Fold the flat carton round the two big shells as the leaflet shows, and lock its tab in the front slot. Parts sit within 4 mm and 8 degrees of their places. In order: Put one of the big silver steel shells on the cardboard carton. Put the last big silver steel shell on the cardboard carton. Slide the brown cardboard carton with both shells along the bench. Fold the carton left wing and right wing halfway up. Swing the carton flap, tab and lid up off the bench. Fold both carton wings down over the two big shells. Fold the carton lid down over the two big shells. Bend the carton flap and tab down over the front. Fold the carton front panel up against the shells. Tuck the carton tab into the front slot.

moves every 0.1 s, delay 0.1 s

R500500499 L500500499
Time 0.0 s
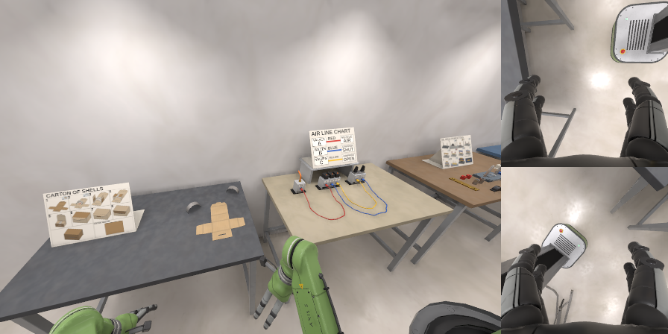C530 R522663318479598501557512581126t518426647i518574647m482574647r482426647e549632248 L420678296514597520522517404126t518574647i518426647m482426647r482574647e456636224 E487531

E507510
E523535
E542564
E555583
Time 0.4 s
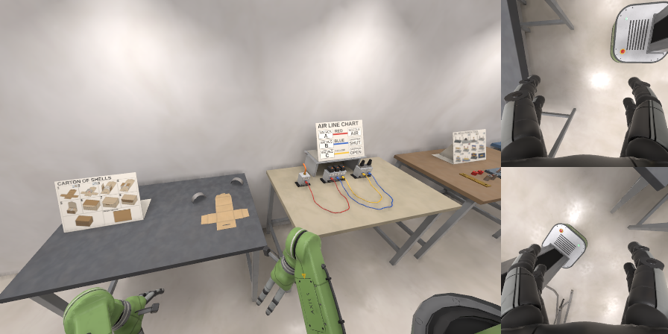C534 R526661317479598502561512578126t518426647i518574647m482574647r482426647e550630246 L423676301515597519517517403126t518574647i518426647m482426647r482574647e456634227 E490535

E553580
E537556
hold
hold
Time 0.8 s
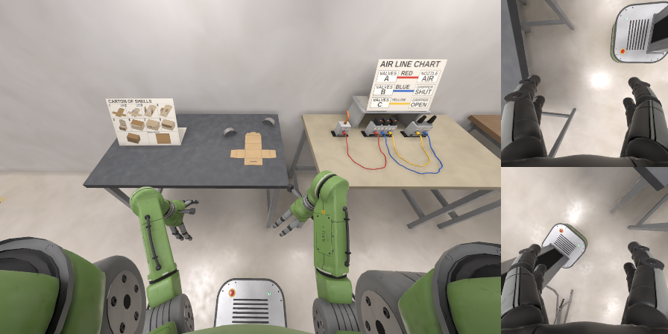C552 R544655315480598506576512564126t518426647i518574647m482574647r482426647e553625241 L439671320518597516496517402126t518574647i518426647m482426647r482574647e457629241 E501553

hold
hold
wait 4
Re500499500 Le499507502
hold
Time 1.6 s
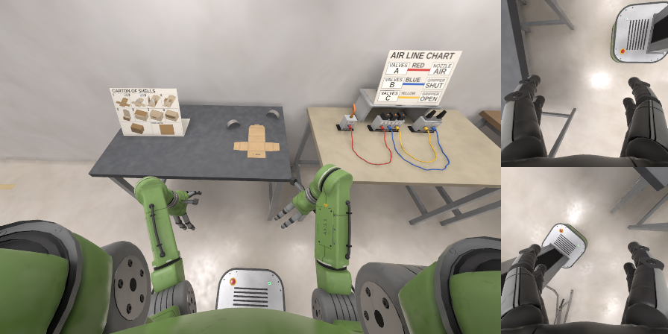C553 R545655315480598506577512563126t518426647i518574647m482574647r482426647e553624240 L441670322518597516495517402126t518574647i518426647m482426647r482574647e457628242 E502554

hold
hold
hold
B501500500
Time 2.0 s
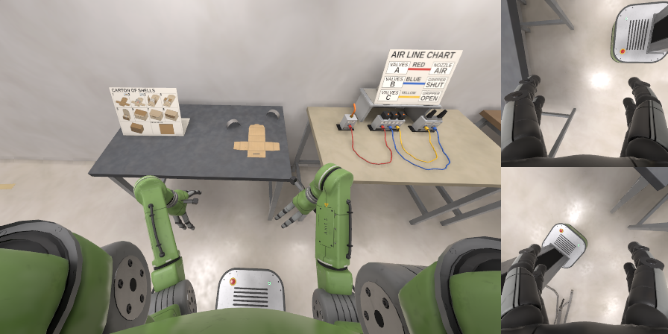C553 R545654315480598506577512563126t518426647i518574647m482574647r482426647e553623240 L441669322518597516495517402126t518574647i518426647m482426647r482574647e456629243 E502554

B505502500
B512504500
B520506500
B527507501
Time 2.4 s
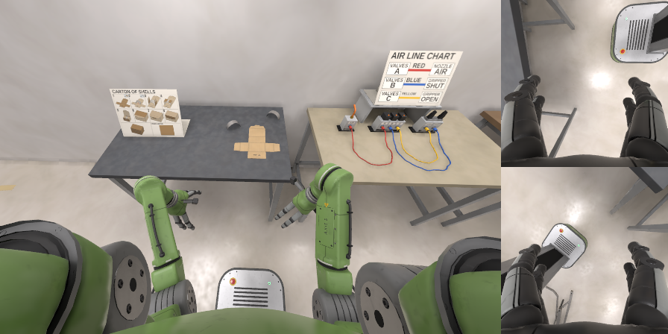C553 R545654316480598507577511563126t518426647i518574647m482574647r482426647e552623241 L441669323518597516495517402126t518574647i518426647m482426647r482574647e456629244 E502554

R499501505 B534510501
L500501504 B540512500
B545513500
B549514501
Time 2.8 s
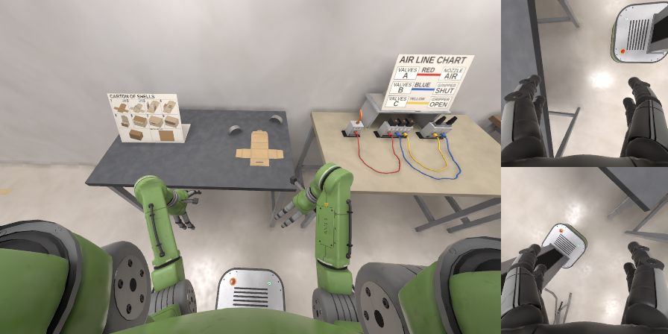C553 R545654315480598507577511563126t518426647i518574647m482574647r482426647e553623239 L441669322518597516495517402126t518574647i518426647m482426647r482574647e457629241 E502554

B553515501
B556516501
B559517501
B560518501
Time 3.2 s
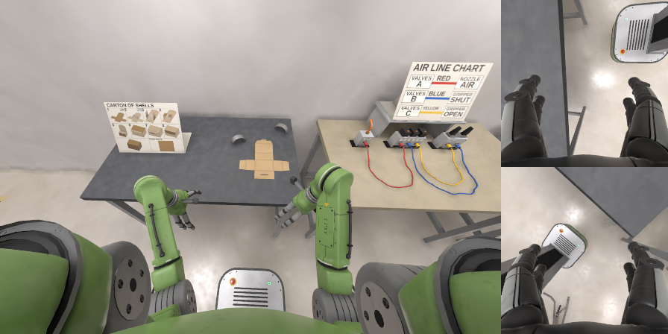C553 R545654315480598507577511563126t518426647i518574647m482574647r482426647e553623238 L441669322518597516495517402126t518574647i518426647m482426647r482574647e457629240 E502554

B561518501
B561518501
B560517501
B557516501
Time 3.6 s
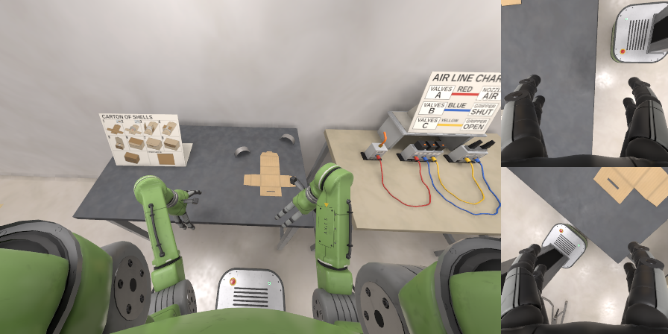C553 R545654315480598506577512563126t518426647i518574647m482574647r482426647e554623237 L441669322519597516495517402126t518574647i518426647m482426647r482574647e457629239 E502554

B554515501
B550515500
B546514500
B540512501
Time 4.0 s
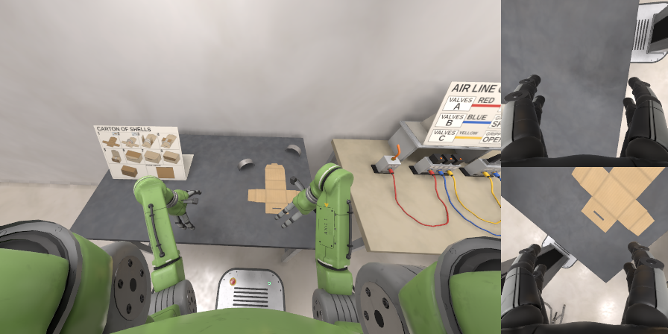C553 R545654315480598506577512563126t518426647i518574647m482574647r482426647e553623239 L441669321519597516495517402126t518574647i518426647m482426647r482574647e456629242 E502554

B534510501
B528508500
B522506500
B514504500
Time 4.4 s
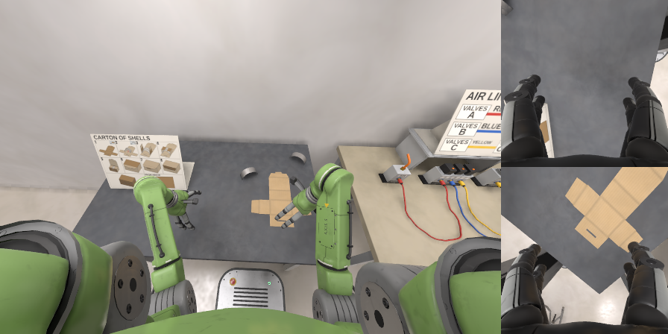C553 R545654314480598506577512563126t518426647i518574647m482574647r482426647e553623238 L441669321519597516495517402126t518574647i518426647m482426647r482574647e457629240 E502554

B506502500
hold
hold
hold
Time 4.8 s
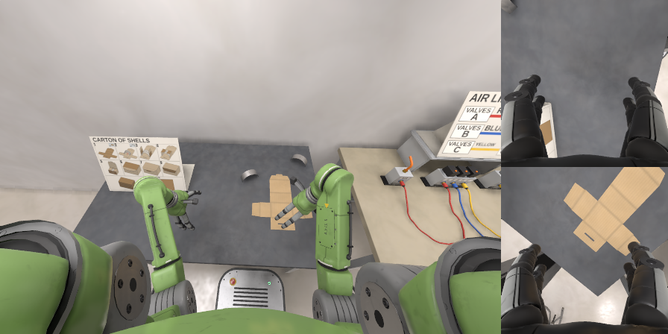C553 R545654314480598506577512563126t518426647i518574647m482574647r482426647e553623239 L441669321519597516495517402126t518574647i518426647m482426647r482574647e457629242 E502554

hold
hold
R504500515502492498500t500504500i500496500m500496500r500504500 L510497511502505502500t500496500i500504500m500504500r500496500
R510499530505484495500t500504501i500495502m500495502r500505502 L520493522504510505500t500496501i500506502m500506502r500494502
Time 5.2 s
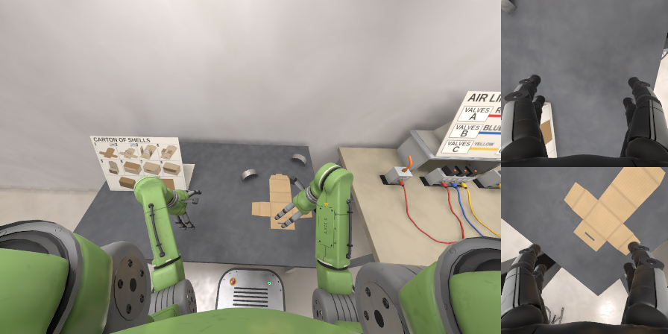C553 R545654316480598506576511564126t518426647i518574647m482574647r482426647e553623241 L441669322518597516494517402126t518574647i518426647m482426647r482574647e456629243 E502554

R514498542508477493500t500512504i500482505m500482505r500519505 L529491532505514508500t500487504i500519505m500519505r500481505
R517498551509472491500t500502499i500498499m500498499r500502499 L536489538505517509500t500498500i500502500m500502500r500498500
R519498556509470490500t500507501i500488502m500488502r500512502 L539488541506519510500t500493501i500511502m500511502r500488502
R519497556509470489500t500495498i500508497m500508497r500492497 L539488541506519510500t500505498i500493497m500493497r500507497
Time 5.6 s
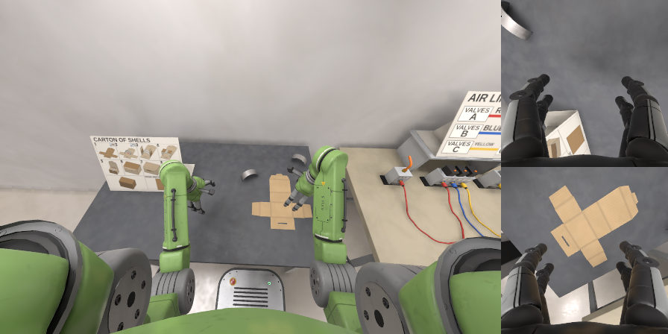C553 R552654335488599511548496588112t518434648i518563649m482563649r482438649e554622255 L455665337510598519470522407112t518565649i518437649m482437649r482563649e454630251 E502554

R518497556509470489500t500502500i500497500m500497500r500503500 L539487541505518510500t500498500i500504500m500504500r500496500
R518497555508470488500t500496498i500507497m500507497r500492497e503489540 L538487540505518510500t500504498i500493497m500493497r500508497
R518497554507470487500t500498499 L538487540504519510500i500495498m500495498
R518497554506469487500 L538487540504519511500
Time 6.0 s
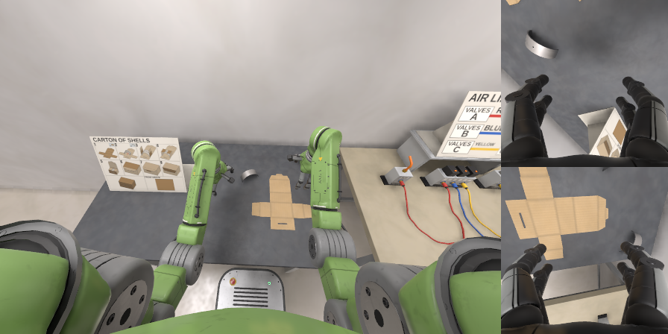C553 R560653360498598518503482598115t518433647i518564648m482564648r482436648e555618274 L471660355501597524442520421115t518566647i518436648m482436648r482564648e457628267 E502554

R518497555505469487500 L538487540504519511500
R519497556505470486500r500499500 L538487541503519511500
R518497555504471485500i500501500m500501500 L537487541502518511500
R518497555503471485500 L536488539502517511500
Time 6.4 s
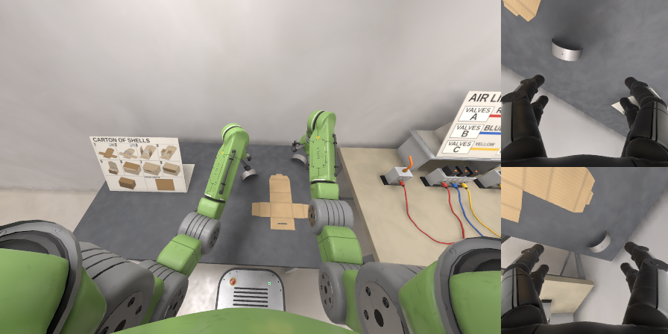C553 R568652384508597524456482588121t518431647i518568646m482568646r482431646e557611292 L488655373491595529419510442121t518569646i518432647m482432647r482568646e467623285 E502554

R518497555503470484500 L529490531502515509500
R517497553502471484500 L520492522502511507500
R513496542501477487500 L509495510
R509496529501484490500 L501497502501502501500
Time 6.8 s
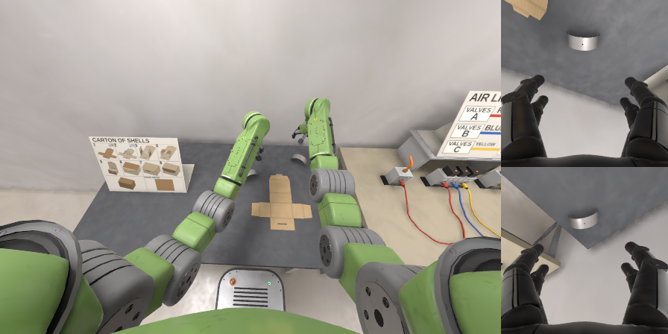C553 R575652405516594529424493564122t518431647i518569646m482569646r482431647e558600309 L498652385485594532410500457121t518569646i518432647m482432647r482569646e476614297 E502554

R504497514502491494500 L498499498
hold
hold
hold
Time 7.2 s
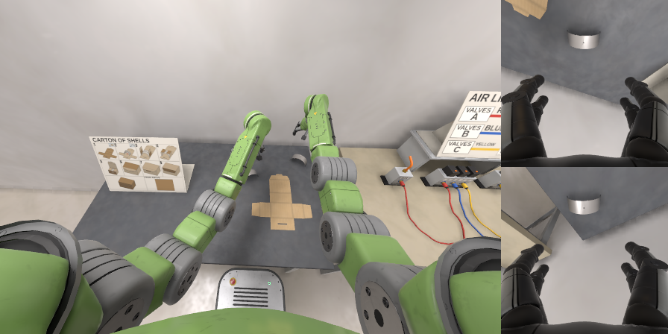C553 R578651414520592533414500551122t518431647i518569646m482569646r482431647e559594316 L499651386485593533409500459121t518569646i518432647m482432647r482569646e478614297 E502554

hold
hold
hold
L498499498
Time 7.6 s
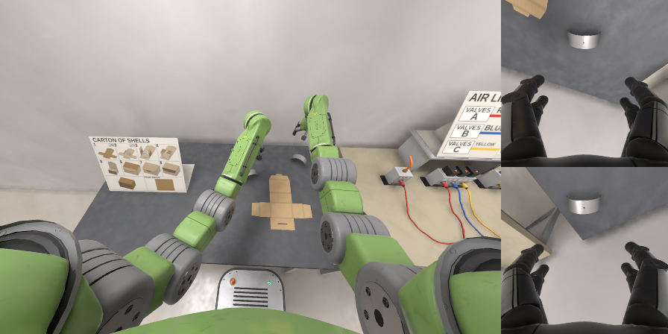C553 R578651414520592533414500551122t518431647i518569646m482569646r482431647e558594315 L499651386485593533409500459121t518569646i518432647m482432647r482569646e477614298 E502554

hold
R499498497
hold
R499499498
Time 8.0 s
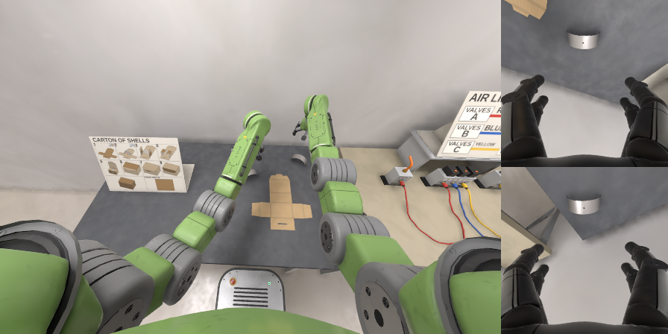C553 R578651414520592534414500551122t518431647i518569646m482569646r482431647e559595315 L499651386485593533409500459121t518569646i518432647m482432647r482569646e477614297 E502554

R499501499e500497502 L499501499e501504503
R499506499e500501503 L499506499e501509503
R499513498e501510503 L499513499e500514503
R499518498e501518503 L499519499e500519502
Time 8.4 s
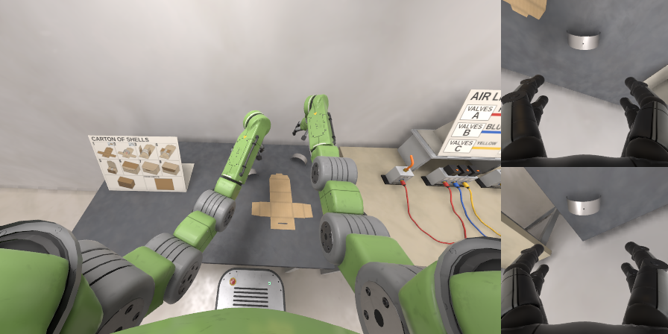C553 R578651414520592533414500551122t518431647i518569646m482569646r482431647e559593315 L499651386485593533409500459121t518569646i518432647m482432647r482569646e477614298 E502554

R499524498e501522503 L499525498e500523502
R499528498e501523503 L499528498e500525501
R499526498e501522503 L499526499e500523501
R500521498e501521503 L499522499e500521502
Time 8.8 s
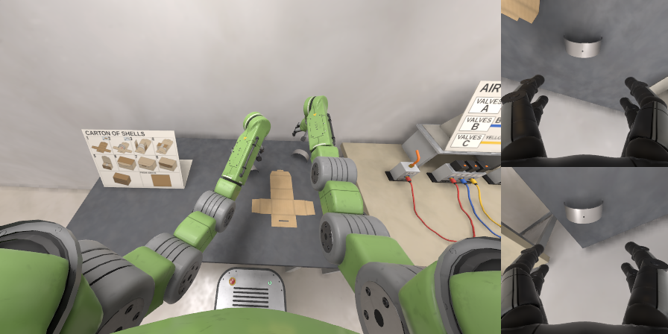C553 R578652414520592533414500552122t518431647i518569646m482569646r482431647e559594315 L499652386485593533409500459121t518569646i518432647m482432647r482569646e477615297 E502554

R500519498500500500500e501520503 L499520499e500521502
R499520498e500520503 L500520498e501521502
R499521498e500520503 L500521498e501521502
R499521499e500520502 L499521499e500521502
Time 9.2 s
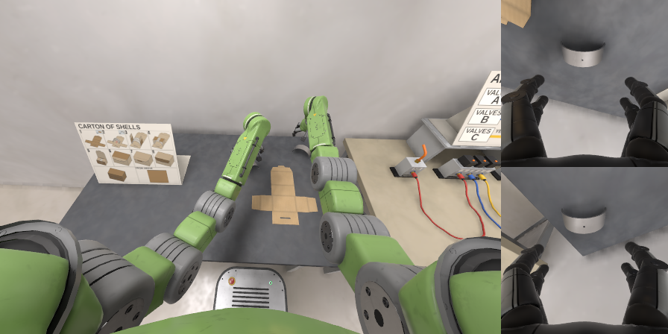C553 R578653414520592533414500552122t518431647i518569646m482569646r482431647e559593316 L499652386485593533409500459121t518569646i518432647m482432647r482569646e477614298 E502554

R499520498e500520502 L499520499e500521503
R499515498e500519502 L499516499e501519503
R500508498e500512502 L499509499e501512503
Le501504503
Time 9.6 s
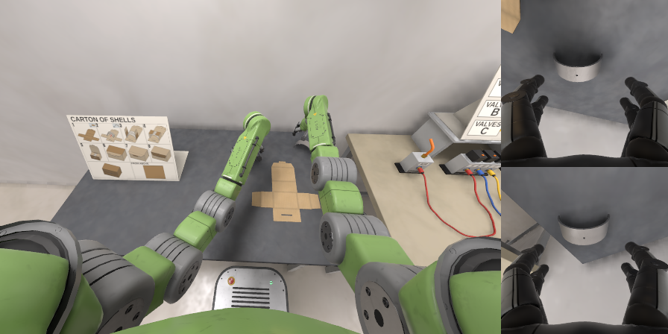C553 R578651414520592533414500551122t518431647i518569646m482569646r482431647e559593315 L499652386485593533409500459121t518569646i518432647m482432647r482569646e477614298 E502554

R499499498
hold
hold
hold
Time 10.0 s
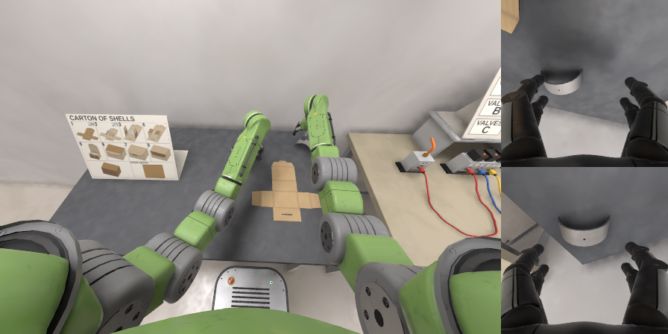C553 R578651414520592533414500551122t518431647i518569646m482569646r482431647e559594316 L499651386485593533409500459121t518569646i518432647m482432647r482569646e477615298 E502554

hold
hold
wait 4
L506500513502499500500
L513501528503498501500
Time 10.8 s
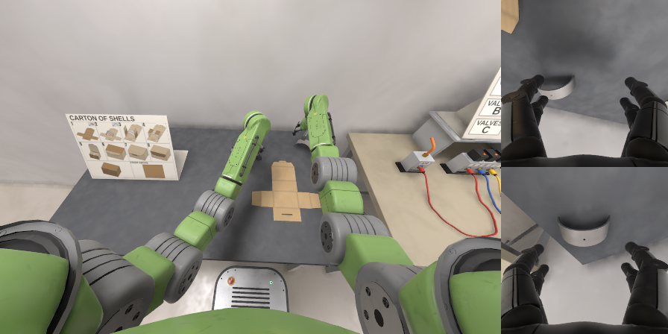C553 R578651414520592533414500552122t518431647i518569646m482569646r482431647e559594316 L499651386485593533409500459121t518569646i518432647m482432647r482569646e477615298 E502554

L517501537504497502500
L518501539505497502500
L517500535505498502500
L513499527505498501500
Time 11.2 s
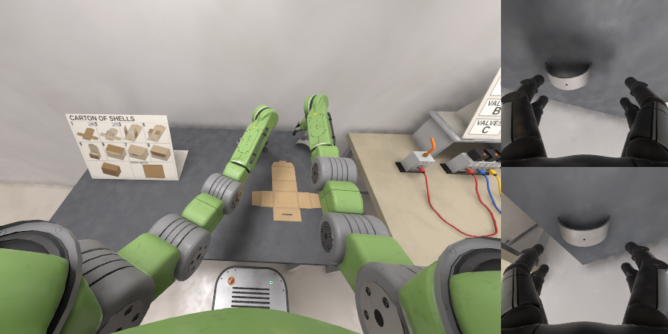C553 R578651414520592533414500552122t518431647i518569646m482569646r482431647e559594315 L505652401481591536411499455121t518569646i518432647m482432647r482569646e484604309 E502554

L506498514504499500500
hold
L499499498
hold
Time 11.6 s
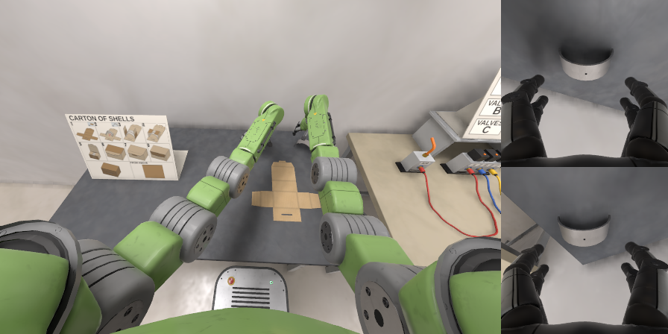C553 R578651414520592533414500552122t518431647i518569646m482569646r482431647e558594315 L509652409479589540412500453121t518569646i518432647m482432647r482569646e487596314 E502554

hold
hold
hold
hold
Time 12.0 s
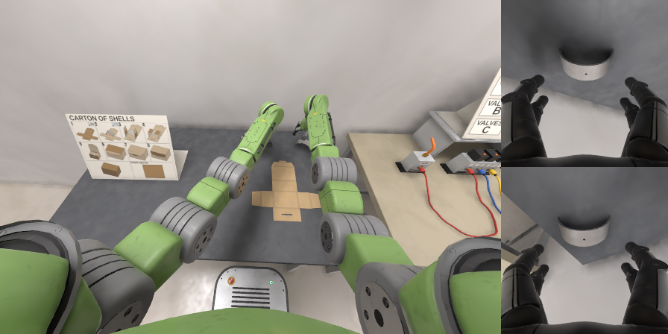C553 R578651414520592533414500552122t518431647i518569646m482569646r482431647e558594315 L509652409479589540411500454121t518569646i518432647m482432647r482569646e487596314 E502554

L498498497
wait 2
L499499498
hold
R499501499t500503500i500496500m500496500r500503500 L499501498t500495500i500503500m500503500r500497500
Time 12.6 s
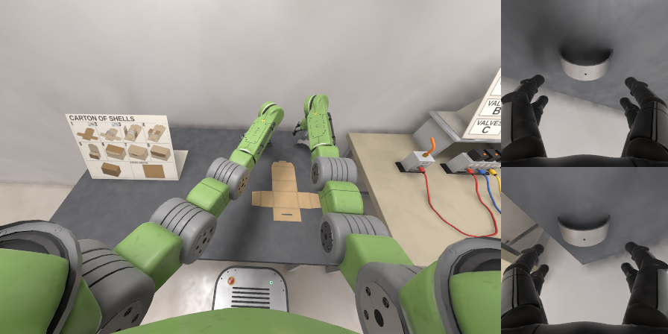C553 R578651414520592533414500552122t518431647i518569646m482569646r482431647e559594315 L509652408479589540411500454121t518569646i518432647m482432647r482569646e487597314 E502554

R500511500t500502500i500496501m500496501r500503501 L498509499t500496501i500504501m500504501r500496501
R500522500t500508502i500488503m500488503r500512503 L497519500500499500500t500490502i500512503m500512503r500487503
R500527499t500503500i500498500m500498500r500503500 L498525500t500499500i500501500m500501500r500499500
R500525499t500504501i500492501m500492501r500507501 L498525499t500495501i500509502m500509502r500491502
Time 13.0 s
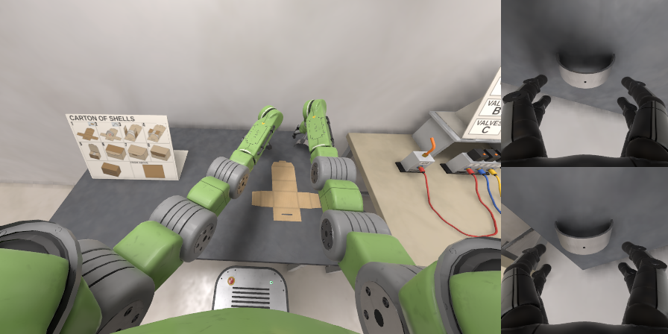C553 R578658414520592533414500552111t518436648i518562648m482562648r482437648e559595316 L509658409479589540412500453108t518562648i518438648m482438648r482562648e487596314 E502554

R500519498t500497498i500503498m500503498r500496498 L499519498t500504499i500497498m500497498r500503498
R499511498501499500500t500499500i500499500m500499500r500500499 L499511497t500501500i500502500m500502500r500498500
R498504497t500506501i500491501m500491501r500509501 L499504497t500494501i500509501m500509501r500490501
R499501497t500505500i500497500m500497500r500503500 L499501497t500496499i500501499m500501499r500498499
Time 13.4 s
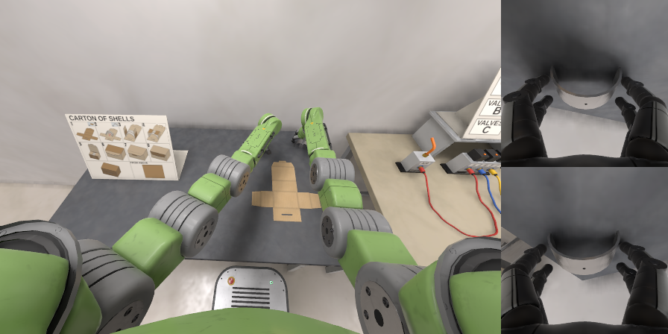C553 R578666414520592533414500551110t518436647i518561647m482561647r482438647e559597317 L509666409479589540412500453108t518563647i518439648m482439648r482560648e488595315 E502554

Rt500509499i500493499m500493499r500507499 Lt500491499i500505499m500505499r500495499
Rt500510499i500505499m500492499r500507499 Lt500493499i500506498m500506498r500494498
Rm500491499r500509499 L498499498t500503500i500509499m500509499r500491499
Rt500495500m500489500r500511500 Li500497500m500510500r500489500
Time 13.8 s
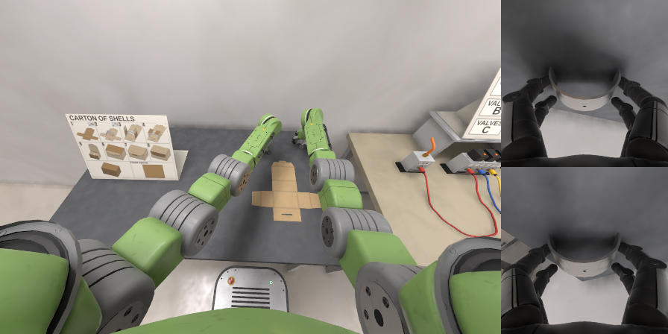C553 R578666414520592534414500551096t518446647i518558647m482551647r482448647e559597317 L509666409479589540412500453095t518555647i518445647m482447647r482552647e488595316 E502554

Rm500489500r500511500 Lm500512500r500488500
Rm500488500r500512500 Li500495500m500512500r500488500
R498498497i500501500m500489500r500512500 L498498497m500512500r500489500
R498497496t500511500i500491501m500494499r500506499 Lt500489500i500508500m500505499r500495499
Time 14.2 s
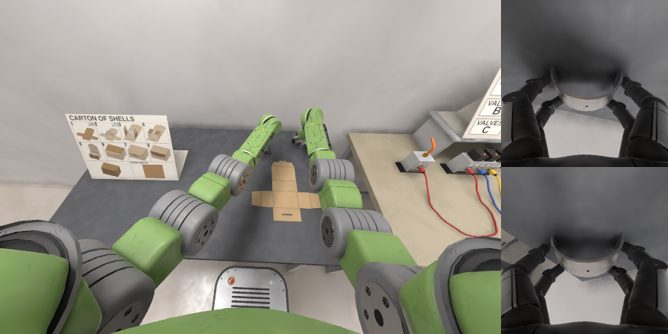C553 R578666414520592534414500551105t518440647i518561647m482538647r482460647e559597316 L509666409479589540412500453103t518561647i518442647m482461647r482539647e488595316 E502554

Rt500507500i500499500m500499500r500501500 L498498497t500481500i500520500m500513498r500487498
Rt500511500i500494500m500498500r500502500 L498498497t500491500i500503500m500503500r500498500
Rt500504500i500498500m500496500r500504500 Lt500494500i500506501m500504500r500496500
Rt500511500i500486501m500486498r500514498 Lt500488500i500517500m500510498r500491498
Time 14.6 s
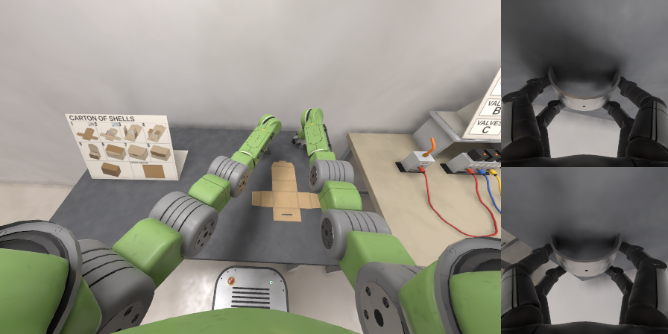C553 R578666414520592534414500551095t518448647i518558647m482534647r482465647e559598316 L509666409479589540412500453094t518554647i518444646m482470646r482530646e488596315 E502554

R499496498t500516500i500476501m500479495r500522495 L498496498t500482499i500529499m500519494r500481494
R499491498t500519499i500472500m500478494r500522494 L498490498t500481499i500531498m500519494r500481494
R499482498500498500500t500522498i500468498m500482494r500518494 L499482497500503500500t500477498i500534497m500516495r500484495
R499473498500493500500t500523498i500468498r500511497 L498472497499509500500m500508498r500492498
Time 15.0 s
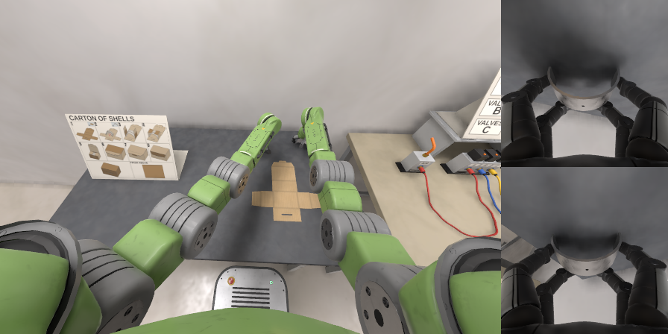C553 R578664414520592534414500550091t518450647i518557647m482513642r482486642e559598315 L509663409479589540412500453092t518552646i518445646m482486641r482513641e487597314 E502554

R498466494500489500500t500522498m500495499r500505499 L498466491499514500500i500532498m500504500r500496500
R494463487499485500500i500469498 L497464479499518499500m500501501r500499501
R488468478499483500500 L497473466499521500500
R482479468500483500500 L497486456500522500500
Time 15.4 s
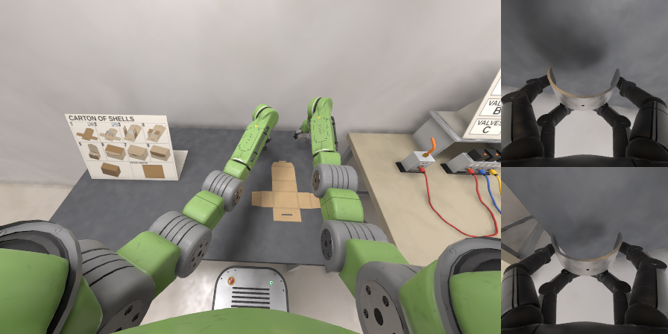C553 R576650411513592536406500534091t518451647i518557647m482507640r482492640e560598311 L508650403489590543403500475091t518552646i518444646m482491641r482508640e483605308 E502554

R481490465500484500500 L498497455501520500500e485534466
R484496471500487500500e497510477 L498501464501515500500e488527474
R489499482500492500500 L498502477500510501500
R494501492 L499501490
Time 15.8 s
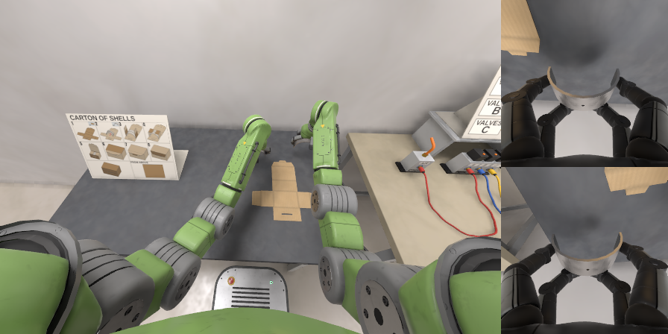C553 R570645399505592540401500513091t518451647i518557647m482507640r482492640e559605300 L508648387501589546400500501091t518552646i518444646m482492641r482508641e477619294 E502554

L500501498
R499499500499500500500
Lm500501499
hold
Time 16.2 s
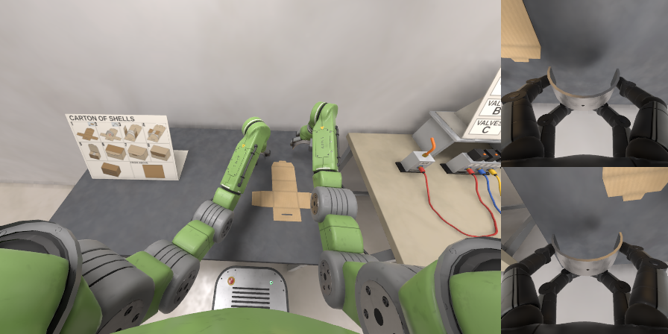C553 R569646398505592539401500512091t518451647i518557647m482507640r482492640e558605298 L508649385501589545400500503091t518552646i518444646m482492641r482508641e476620292 E502554

hold
hold
L500500500
hold
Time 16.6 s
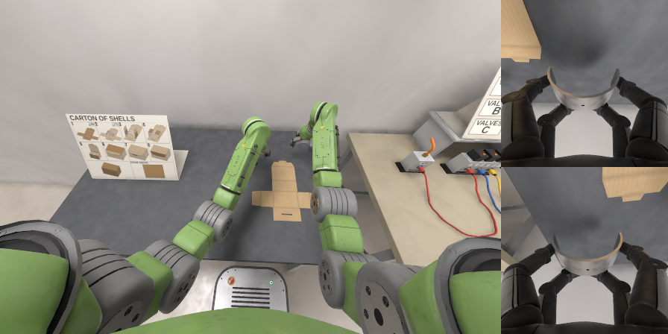C553 R569646398505592539401500512091t518451647i518557647m482507640r482492640e558605298 L508648386501589545400500503091t518552646i518444646m482492640r482508641e476620292 E502554

hold
hold
hold
B498499500
B491493500
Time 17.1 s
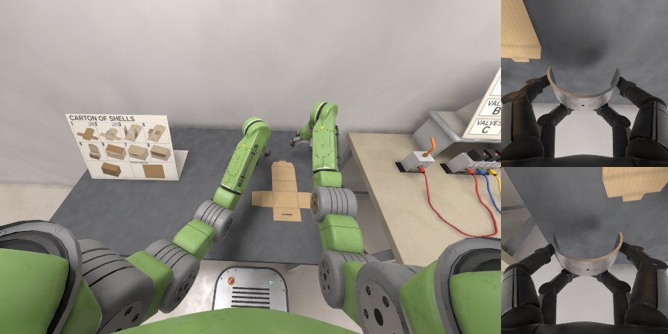C553 R569646398505592539401500512091t518451647i518557647m482507640r482492640e558605298 L509649386501589545400500503091t518552646i518444646m482492640r482508641e476620292 E502554

L500498498 B480486500
L502497496500500500500 B470478500
B462472499
B455467499
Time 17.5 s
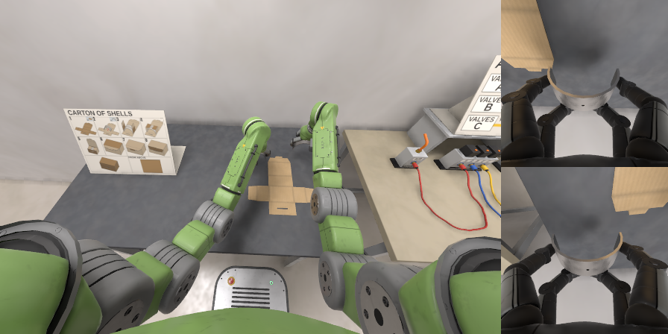C554 R569646396505592538401501512091t518451647i518557647m482507640r482492640e558605298 L509649384502589545400500503091t518552646i518444646m482492640r482508641e476620292 E502554

B450465499
B449464499
R499500500 B451465499
B455467500
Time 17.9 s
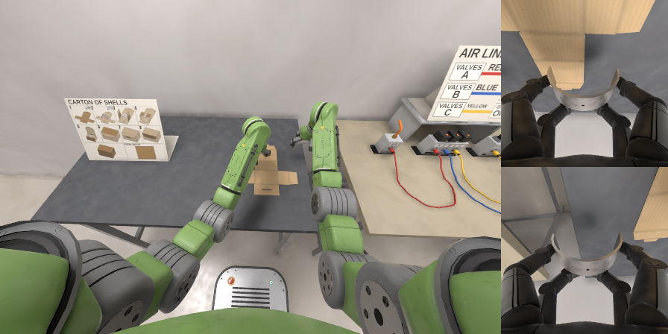C553 R568646398505592539401500512091t518451647i518557647m482507640r482492640e556605301 L509648386501589545400500503091t518552646i518444646m482492640r482508641e474620296 E502554

B462472500
B470478499
B479485499
L497500501 B489492500
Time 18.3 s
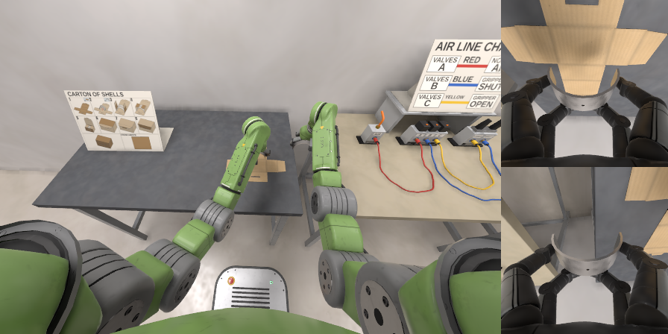C553 R568646399505592539401500512091t518451647i518557647m482507640r482492640e556605301 L508648387501589545400500503091t518552646i518444646m482492640r482508641e474620295 E502554

hold
Lm500501499
hold
hold
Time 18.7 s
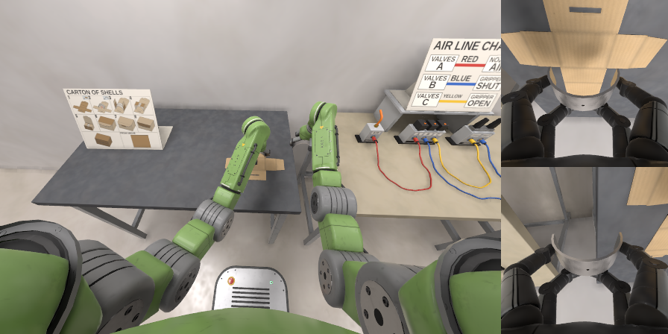C553 R569646398505592538401500512091t518451647i518557647m482507640r482492640e558605298 L508649386501589545400500503091t518552646i518444646m482492640r482508641e476620292 E502554

hold
hold
hold
hold
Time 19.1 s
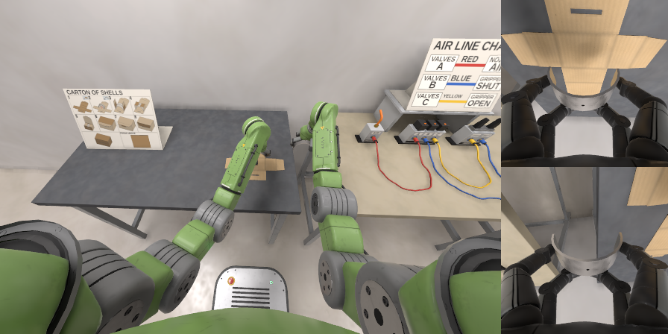C553 R569646398505592539401500512091t518451647i518557647m482507640r482492640e558605298 L509648386501589545400500503091t518552646i518444646m482493639r482508641e476620293 E502554

hold
L498521489
L498538480
L498529483
